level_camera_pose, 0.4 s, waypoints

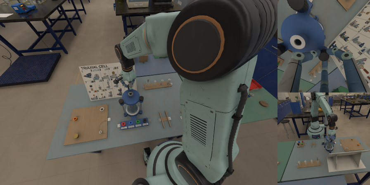R -63 490 394, -1 100 0, -30 0 95, 21, tips 0 -18 145, 18 6 146, -14 12 145. Base. Camera 718, 0 82 57, 100 0 0
R484622349499600500470500595021t500500500i500500500m500500500 B500500500

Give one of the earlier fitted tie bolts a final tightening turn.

R484622349500600500477500597023t500529482i459484467m531474470
